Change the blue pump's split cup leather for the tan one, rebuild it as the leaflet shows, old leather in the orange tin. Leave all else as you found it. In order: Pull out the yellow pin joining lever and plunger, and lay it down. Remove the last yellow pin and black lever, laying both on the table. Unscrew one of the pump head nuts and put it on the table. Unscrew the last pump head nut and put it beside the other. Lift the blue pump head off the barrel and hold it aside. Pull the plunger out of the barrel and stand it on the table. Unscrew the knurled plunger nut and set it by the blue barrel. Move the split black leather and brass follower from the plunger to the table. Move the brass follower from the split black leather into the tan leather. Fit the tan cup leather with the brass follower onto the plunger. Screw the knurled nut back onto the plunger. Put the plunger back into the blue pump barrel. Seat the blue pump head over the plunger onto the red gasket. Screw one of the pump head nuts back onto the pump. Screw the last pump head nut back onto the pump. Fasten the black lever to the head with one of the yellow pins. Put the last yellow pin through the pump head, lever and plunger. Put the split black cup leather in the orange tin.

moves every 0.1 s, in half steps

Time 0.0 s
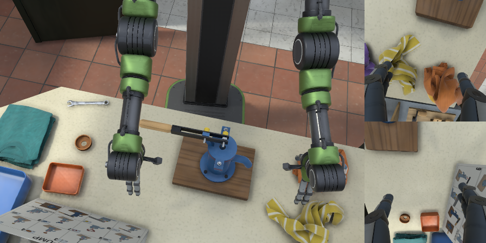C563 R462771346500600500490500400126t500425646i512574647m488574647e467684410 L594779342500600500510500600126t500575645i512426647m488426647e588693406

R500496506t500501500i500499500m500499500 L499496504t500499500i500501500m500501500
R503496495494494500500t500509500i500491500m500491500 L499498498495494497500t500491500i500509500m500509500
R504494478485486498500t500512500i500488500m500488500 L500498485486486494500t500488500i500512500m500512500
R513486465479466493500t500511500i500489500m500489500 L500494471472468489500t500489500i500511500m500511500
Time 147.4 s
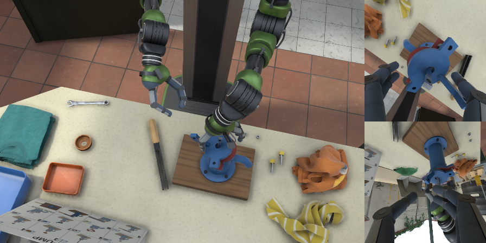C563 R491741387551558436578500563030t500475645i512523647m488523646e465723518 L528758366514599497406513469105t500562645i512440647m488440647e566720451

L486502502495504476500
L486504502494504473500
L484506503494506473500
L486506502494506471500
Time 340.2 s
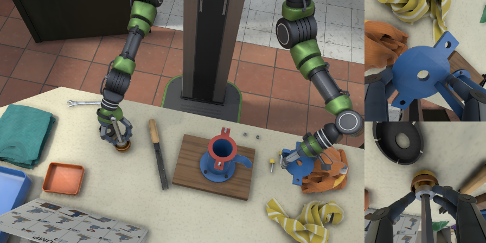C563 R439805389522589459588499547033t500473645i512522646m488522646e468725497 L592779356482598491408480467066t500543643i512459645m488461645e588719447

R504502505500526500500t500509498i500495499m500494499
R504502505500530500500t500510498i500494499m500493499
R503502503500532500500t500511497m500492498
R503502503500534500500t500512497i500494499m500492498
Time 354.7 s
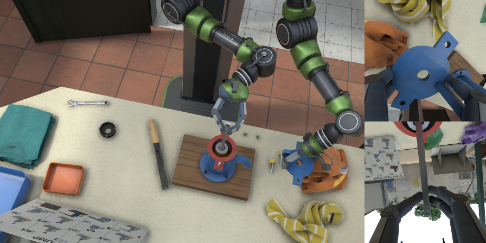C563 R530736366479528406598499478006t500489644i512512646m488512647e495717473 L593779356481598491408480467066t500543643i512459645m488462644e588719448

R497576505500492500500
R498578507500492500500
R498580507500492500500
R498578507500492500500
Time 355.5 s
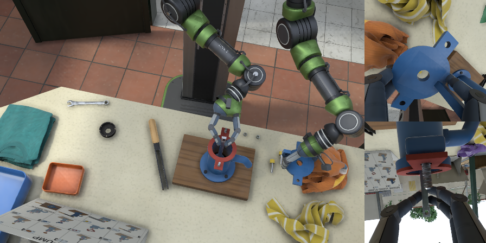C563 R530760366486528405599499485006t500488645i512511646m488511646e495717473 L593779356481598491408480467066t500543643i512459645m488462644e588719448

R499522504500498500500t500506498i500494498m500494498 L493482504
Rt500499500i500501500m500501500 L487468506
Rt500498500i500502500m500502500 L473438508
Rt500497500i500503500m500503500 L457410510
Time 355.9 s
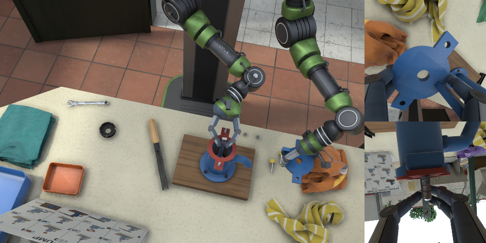C563 R531762366486527405599499486011t500485645i512513646m488513647e496717472 L590774356482598491408480467066t500543643i512458645m488462644e588719448

Rt500496500i500504500m500504500 L443386510
R495498506t500491500i500510500m500510500 L431376514
R500492523i500508500m500508500 L421382516
R502486543 L414396519
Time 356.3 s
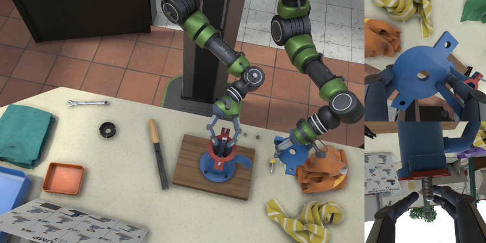C563 R530762367486528405599499485027t500477645i512521646m488522647e495717473 L580757358482598491408480467066t500543643i512458645m488462644e584720451

R503478560 L407416518
R494474564502498499500 L402438520
R471468558511484501500 L393460520
R442460546520468505500 L388474522i500521498m500514500
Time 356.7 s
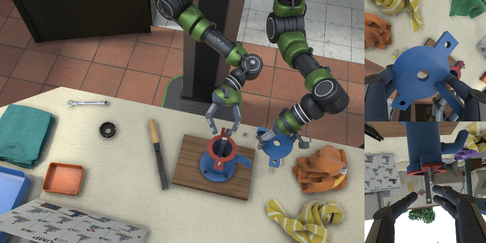C563 R529758376490531405599500489029t500476645i512522646m488523647e489721480 L565748361482598491408480467066t500543643i512458645m488462644e580721453

R408450533529450508500 L381484522
R383440526536440510500 L378490523
R369432523539434512500 L376494524
R367426522539430514500 L378494525
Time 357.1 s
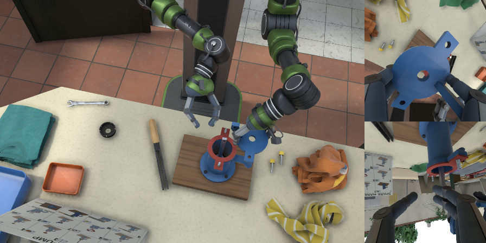C563 R512751380517551415598503521029t500476645i512522646m488523647e469725497 L546747363482598492408480467066t500543643i512458645m488461645e576722456

R370426519539430514500 L386494523
R376428517535434513500 L396496522
R396436514528444511500 L423504516
R418450511521454508500 L451512512
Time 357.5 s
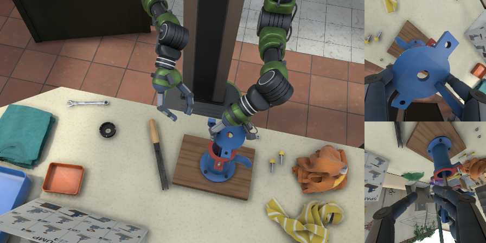C563 R494741382539567437585501553029t500476645i512522646m488523647e465724508 L530748366482598491408480467066t500543643i512458645m488461645e573722458

R448468509514470506500 L477512507
L491506505
R491490505
L499496504
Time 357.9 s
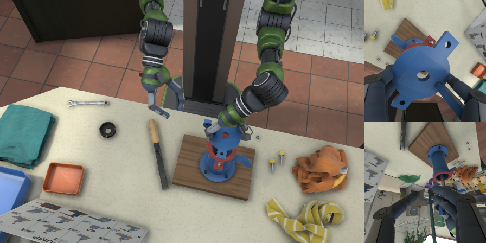C563 R489739383544571444579500561029t500476645i512522646m488523647e466724507 L528749367482598491408480467066t500543643i512458645m488461645e572723459

hold
hold
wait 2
R501500502 L502496501
R503500503
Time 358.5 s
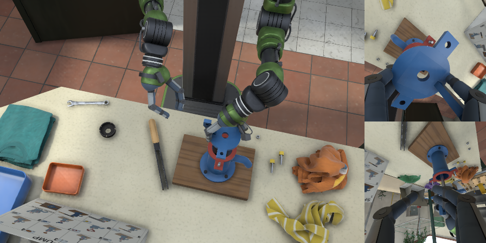C563 R489739383543571444579500561029t500476645i512522646m488523647e466724507 L528750367482598491408480467066t500543643i512458645m488461645e572723459

hold
hold
L501494502
hold
L501494502
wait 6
R506504500498492499500 L500502500498500501500
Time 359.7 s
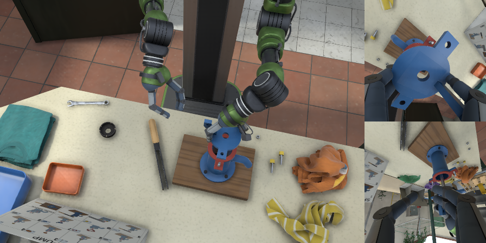C563 R490739383543571444579500561029t500476645i512522646m488523647e466724507 L528750367482598491408480467066t500543643i512458645m488461645e572723459

R514508498498486499500 L500512500
R520512498497480497500 L500522500
R522514498497478497500 L500530500
R522514498497476497500 L501532502
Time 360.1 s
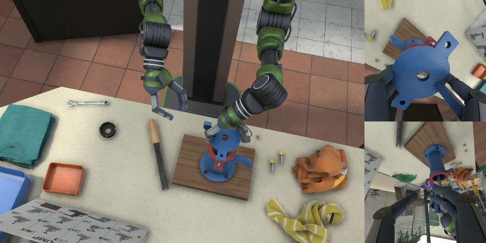C563 R492740383549570448573499568029t500476645i512522646m488523647e467724507 L528753366481598491408479467066t500543643i512458645m488461645e572723459

R522514498497476497500 L501534502
R524514497497476497500 L501532504499504496500
R524514497497476497500 L501530504498508492500
R524516497497476497500 L501528504496514487500
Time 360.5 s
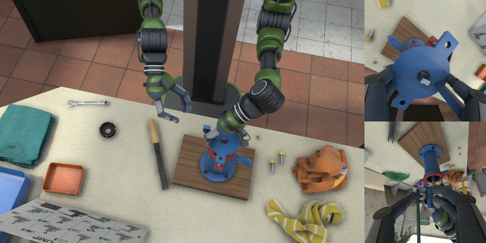C563 R496743382557568454564499577029t500476645i512522646m488523647e467725505 L528759366483598491407481469066t500543643i512458645m488461645e573723460

R524514497497476497500 L501526504496518485500
R524514497497476497500 L499522504498516486500
R524514497497478497500 L499518504499512488500
R522516498497478497500 L499514504498508494500
